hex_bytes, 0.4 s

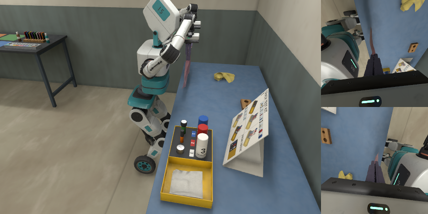R 178 566 1394, 4 99 10, -98 2 19, 2. L 222 553 1633, -5 91 -42, 98 -3 -18, 2. Base. Camera 888, -1 57 82, 100 1 0

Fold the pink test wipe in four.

80489C82C7C17FE808FFF81775B8308367F97F0F8C800800800
